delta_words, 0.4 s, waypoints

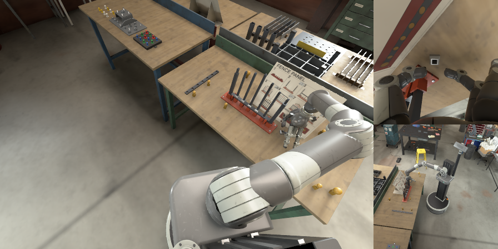R 606 915 529, -18 98 -3, -9 -5 -100, 37, tips 0 -32 158, 30 125 157, 0 29 160, -30 125 157. Base. Head -10 58. Camera 956, 0 85 53, 100 0 0

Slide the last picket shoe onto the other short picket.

R down 38 tipaway 0 close 1t500500500i500500499m500500500r500501500 B500500500
